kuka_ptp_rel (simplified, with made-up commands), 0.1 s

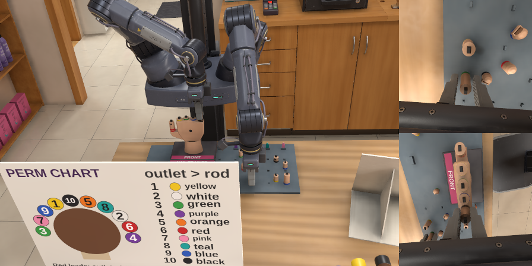R joints -5 45 37 101 -47 64 -17, 414 -4 985, 0 0 -100, -99 11 0, 15. L joints -20 67 -30 72 10 47 82, 581 150 832, 0 0 -100, -99 12 0, 25. Torso joints 561. Camera 1580 63 1737, -81 -5 -58, 0 100 -9

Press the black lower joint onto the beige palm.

R: GRIP(29.2)
L: GRIP(0.2)
